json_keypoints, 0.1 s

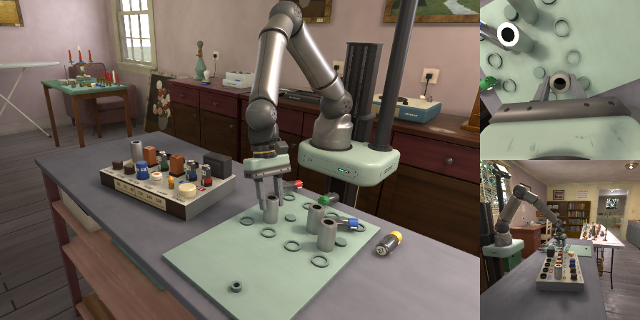R 561 129 61, 9 30 -95, 95 -31 0, 38. Base. Camera 1120 555 460, -67 -65 -37, -70 71 2
{"arm": {"points": [549.7, 93.3, 175.3, 533.5, 138.0, 61.4, 588.5, 119.8, 61.1]}, "base": [0.0, 0.0, 0.000]}

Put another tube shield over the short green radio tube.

{"arm": {"points": [552.0, 82.9, 195.8, 554.0, 121.7, 81.8, 573.0, 115.3, 81.7]}, "base": [0.0, 0.1, 0.000]}
